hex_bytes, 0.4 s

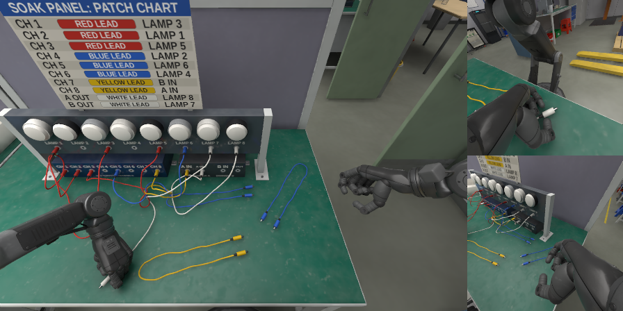R 275 457 276, -47 86 -20, -31 6 95, 13, tips 17 27 106, 17 67 108, 6 43 74, -10 40 66, -21 39 60. L -351 684 159, -25 91 -33, -80 0 60, 13, tips 18 -27 106, 17 -67 108, 6 -43 74, -10 -40 66, -21 -39 60. Base. Head 0 47. Camera 1484, 0 73 68, 100 0 0

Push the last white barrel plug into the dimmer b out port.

7FC7F87FE800800800DCC8008008008008008008008008008008008008008008007E17F2849800800800DF67F97F18057FE812806800800800800800800800800800800800800800800
